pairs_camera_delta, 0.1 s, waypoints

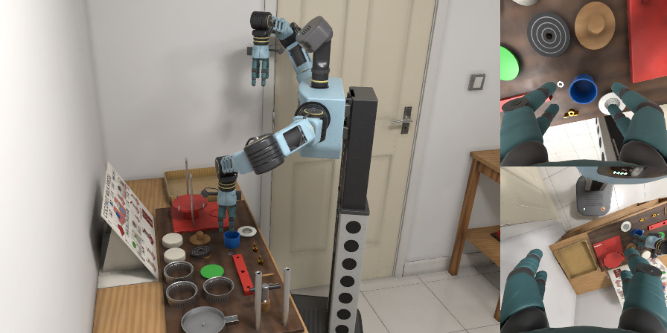R 40 -344 1856, -1 92 40, -13 40 -91, 112, tips 19 -66 131, 19 66 131, -19 66 131, -19 -66 131. L -80 198 1688, 0 92 40, 4 -40 92, 76, tips 19 47 131, 19 -46 131, -19 -46 131, -19 46 131. Base. Camera 967, 1 -92 -40

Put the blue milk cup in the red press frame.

R: position x=+0 y=-1 z=+1 rotation rx=+0.0 ry=+0.0 rz=+0.1 | L: position x=+16 y=+31 z=+11 rotation rx=+0.1 ry=-0.1 rz=+0.1 grip=+1 thumb thumb_x=+0 thumb_y=+0 thumb_z=+0 index index_x=+0 index_y=+0 index_z=+0 middle middle_x=+0 middle_y=+0 middle_z=+0 ring ring_x=+0 ring_y=+0 ring_z=+0 | base forward=+0 left=+0 turn_left=+0.0
